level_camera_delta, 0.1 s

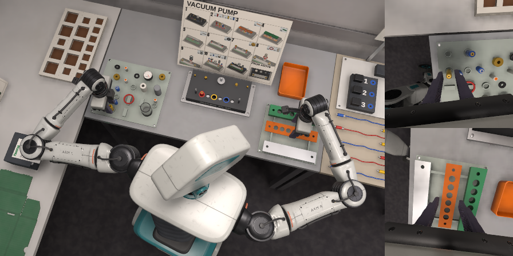R 400 1360 417, -1 100 0, 24 0 97, 55. L -346 1370 517, 0 100 0, 14 0 99, 32. Base. Camera 2267, 0 96 29, 100 1 0

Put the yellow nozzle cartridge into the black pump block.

L500501500500500500468 B500500500
